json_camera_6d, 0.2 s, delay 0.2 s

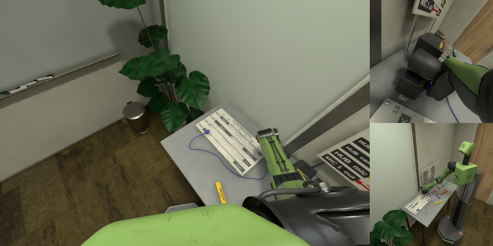R 456 227 817, 9 54 84, 59 65 -48, 11, tips 13 34 124, 23 60 125, 7 60 125, -10 43 56. Base. Head -9 57. Camera 845, 0 -54 -84
{"arm": {"position": [0.456, 0.227, 0.817], "rotation": [0.806, -0.534, 0.257, 0.586, 0.652, -0.482], "gripper": 0.011, "thumb": [0.013, 0.034, 0.124], "index": [0.023, 0.060, 0.125], "middle": [0.007, 0.060, 0.125], "ring": [-0.010, 0.043, 0.056]}, "base": [0.000, 0.000, 0.000], "head": [-0.150, 1.000]}

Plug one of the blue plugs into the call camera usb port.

{"arm": {"position": [0.459, 0.220, 0.820], "rotation": [0.858, -0.469, 0.212, 0.505, 0.689, -0.520], "gripper": 0.000, "thumb": [0.022, 0.073, 0.102], "index": [0.020, 0.040, 0.115], "middle": [0.005, 0.040, 0.115], "ring": [-0.010, 0.042, 0.056]}, "base": [0.000, 0.000, 0.000], "head": [-0.148, 1.000]}
